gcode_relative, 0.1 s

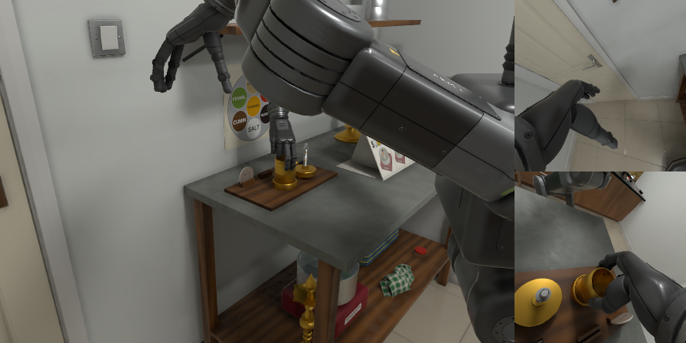R 442 -441 92, 0 2 -100, -39 92 1, 57, tips 13 10 124, 25 81 125, 7 83 124, -10 43 56, -22 42 51. L 528 33 411, 0 0 -100, -100 0 0, 96, tips 15 12 123, 21 -106 124, 4 -106 125, -13 -107 122, -28 -104 102. Base. Camera 251 674 530, 23 -89 -38, -97 -25 0

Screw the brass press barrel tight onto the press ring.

T1 G91 G1 X1.1 Y-0.7 Z-0.9 A0.0 B0.0 C0.0 S42.2
T2 G91 G1 X1.6 Y-1.1 Z-0.7
M100 (base) 0.0 0.3 0.0
